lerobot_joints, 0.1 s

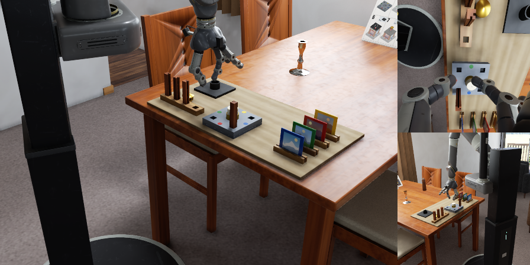R joints -24 40 -2 131 12 7 -17, 431 147 177, 6 2 -100, 92 39 6, 30, tips 0 -27 176, 30 124 157, 0 26 178, -30 122 160. Torso joints 938. Base. Camera -96 -1181 765, 30 82 -49, 94 -35 -1
{"j1.pos": -23.5, "j2.pos": 40.0, "j3.pos": -2.1, "j4.pos": 130.8, "j5.pos": 12.3, "j6.pos": 6.5, "j7.pos": -16.6, "grip.pos": 20, "thumb_x.pos": 0.0, "thumb_y.pos": -27.4, "thumb_z.pos": 175.7, "index_x.pos": 30.3, "index_y.pos": 124.5, "index_z.pos": 156.7, "middle_x.pos": 0.0, "middle_y.pos": 25.8, "middle_z.pos": 177.6, "ring_x.pos": -30.3, "ring_y.pos": 121.9, "ring_z.pos": 159.5, "t1.pos": 938.4, "forward.pos": 0.0, "left.pos": 0.0, "turn_left.pos": 0.0}

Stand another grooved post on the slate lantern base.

{"j1.pos": -33.8, "j2.pos": 40.3, "j3.pos": -4.2, "j4.pos": 129.5, "j5.pos": 16.9, "j6.pos": 8.0, "j7.pos": -13.2, "grip.pos": 20, "thumb_x.pos": 0.0, "thumb_y.pos": -26.7, "thumb_z.pos": 175.6, "index_x.pos": 30.3, "index_y.pos": 123.8, "index_z.pos": 157.4, "middle_x.pos": 0.0, "middle_y.pos": 25.9, "middle_z.pos": 177.6, "ring_x.pos": -30.3, "ring_y.pos": 125.1, "ring_z.pos": 156.4, "t1.pos": 937.6, "forward.pos": -0.1, "left.pos": 0.0, "turn_left.pos": 0.0}
